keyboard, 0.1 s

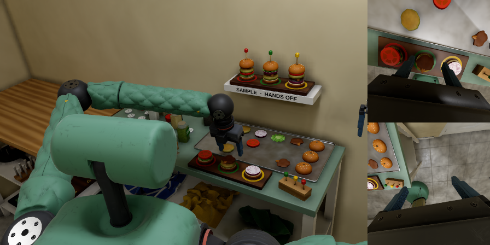R 502 580 824, 0 100 0, 89 0 -45, 110. L 84 729 1038, 13 97 18, 82 0 -57, 68. Camera 817, -6 49 87, 99 12 0

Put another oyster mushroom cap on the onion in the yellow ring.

L> d20 f1 w8 i1 l1
